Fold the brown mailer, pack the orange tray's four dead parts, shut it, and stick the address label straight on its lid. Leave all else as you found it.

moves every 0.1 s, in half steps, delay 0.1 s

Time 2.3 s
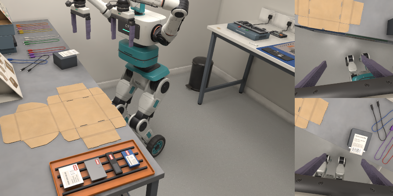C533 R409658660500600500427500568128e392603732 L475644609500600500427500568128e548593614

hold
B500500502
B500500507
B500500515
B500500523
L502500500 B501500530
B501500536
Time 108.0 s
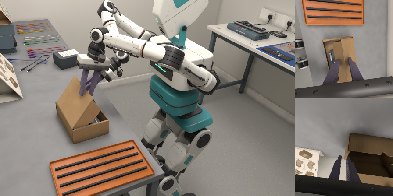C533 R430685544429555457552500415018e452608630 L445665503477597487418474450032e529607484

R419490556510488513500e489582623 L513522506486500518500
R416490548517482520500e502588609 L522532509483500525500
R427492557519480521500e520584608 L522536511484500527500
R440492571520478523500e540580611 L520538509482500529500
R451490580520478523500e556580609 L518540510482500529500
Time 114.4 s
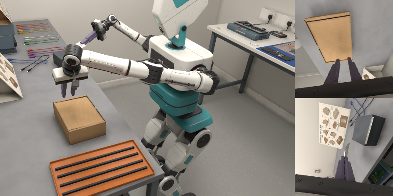C533 R411668647442537428530593524000e515681698 L425668506477589539414500448028e512627492

R509500396498502500500e501492504
R509498396500504500500e491484505
R511498395e483476509
R509498396500502500500e469468511
R503500396500504500500e455462511
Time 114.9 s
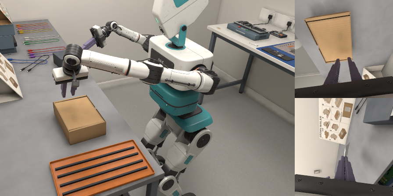C533 R414668619440537430530592523000e514678699 L425668506476589539414500448028e512627492

R493498398e434452507
R483498397498502500500e415448500
R479500398e401446488
R477498398498502500500e396440477
R475498398500504500500e390434463
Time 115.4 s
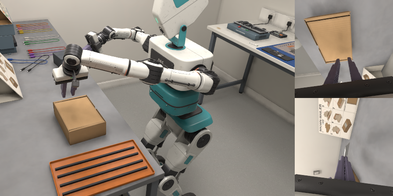C533 R411668590438537431531593522000e494664700 L425668506476589539414500448028e512627492

R477498398500504500500
R496498400500504500500
R514498403500506500500
R524496402498506500500
R528498401
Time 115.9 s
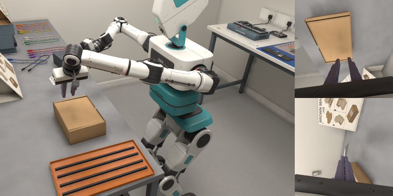C533 R411667563436537433531593521000e466645685 L425668506476589539414500448028e512627492

R535500404500504500500
R541502407500504500500e439450386
R552504412500504500500
R561508416
R561516416
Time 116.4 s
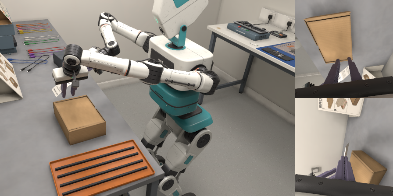C533 R423668537433537435532593520000e447631655 L425668506477589539414500448028e512627492

R556520413e480484374
R554520411e490488374
R551518418e500496385
R531512449
hold
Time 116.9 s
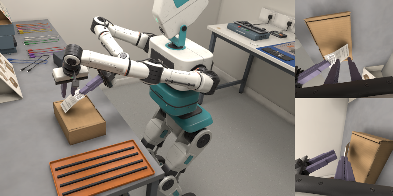C533 R437673515433537435532593520000e443628621 L425668506477589539414500448028e512627492

R500500500
hold
R502502500 L500502500
R505512503 L502512502
R507526507 L507522503
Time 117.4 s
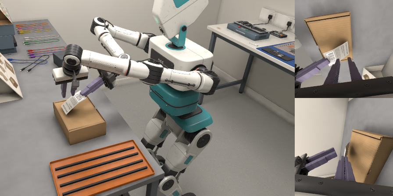C533 R438673514433537435532593520000e443628618 L425668506476589539414500448028e512627492

R511532506 L508526503
R513530506 L509526505
R513530508 L507528507
R511530506 L507532505
R509532505 L509552505
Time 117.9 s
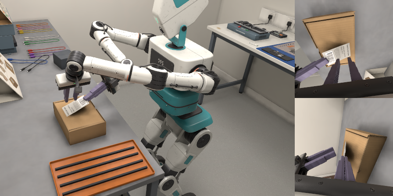C533 R441682516433537435532593520000e442632616 L427676507477589539414500448028e516628484

R507532503 L509570505e514518470
R502520502 L504564501
R500504502500500500514 L500542500
R500496500 L500520500
R500490500498500500500
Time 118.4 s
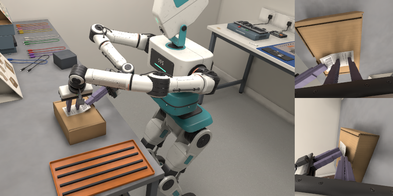C533 R442687517433537435532592520000e441636614 L428689508476589539414500448029e519633478

R500488500
R505496505
R521490519
R533484532e505480503 L500512500
R524488525e504484501
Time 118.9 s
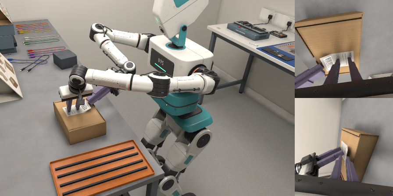C533 R445684519434537435532593519015e441635615 L428689508476589539414500448029e519633478

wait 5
R500500498
hold
hold
hold
R477468525500500500540 L504492501
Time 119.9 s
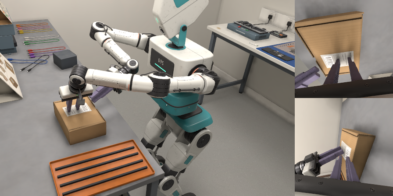C533 R447683522433536435532593519015e442633615 L428689508476589539414500448029e519633477

R455438551500500500540 L507476505
R434438562500500500540 L505474505
R422454560500500500536 L507488505
R411466557e526504628 L526500514
R407470556e534508610 L546502528
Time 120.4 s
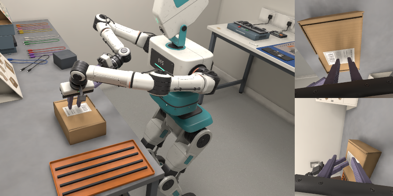C533 R434671533433537435532593519055e444629641 L430685509476589539414500448028e520631477

R409468556 L537508521
R409468556 L513518506
R407472556 L500524500
R415474553 L500522500
R448480532 L502512502
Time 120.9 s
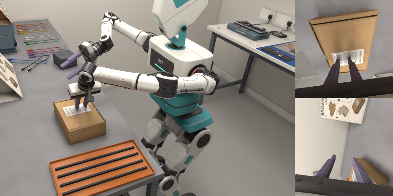C533 R409663548434537435532593519060e453634667 L436689513476589539414500448028e526630471

R483494510
hold
hold
hold
hold
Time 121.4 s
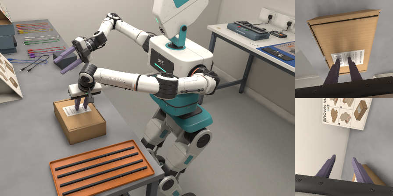C533 R402661553433537435532593519060e455635671 L436689513475589539414499448029e526630471

L504468499
L509428495500500498540
L527414480500500500540
R500498500 L551432460500500500540
L565450448500500500540e563470461
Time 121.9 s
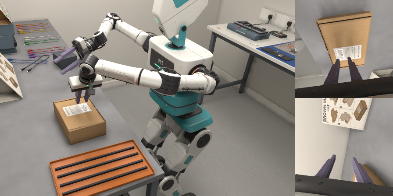C533 R402661553433537435532593519060e455635671 L439677511476589539414499448028e529625470

L573464443500500498540
L577470442500500498527
L577470442
L577470442
L571474447
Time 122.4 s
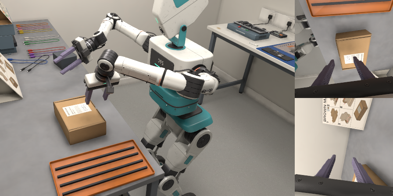C533 R402661552433537435532593519060e455635671 L459667496476589538415499448078e548620459

L544484467
hold
hold
L498500500
hold
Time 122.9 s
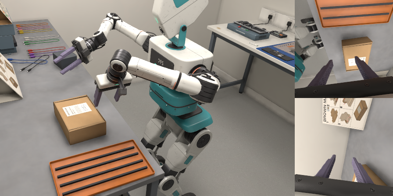C533 R402661553433537435532593519060e455635671 L468663489476589538415499448080e557621455

hold
hold
hold
hold
hold
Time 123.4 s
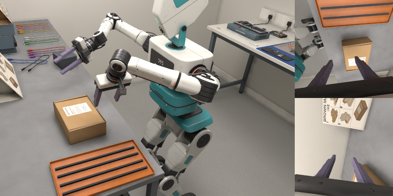C533 R402661552433537435532593519060e455635671 L469663489476589538415500448080e557621455

hold
hold
hold
hold
hold
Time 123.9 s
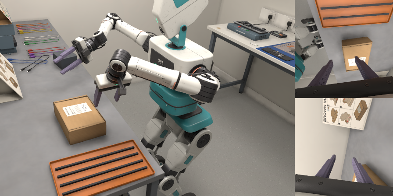C533 R402661552433537435532593519060e455635671 L469663489476589538415500448080e557621455

done
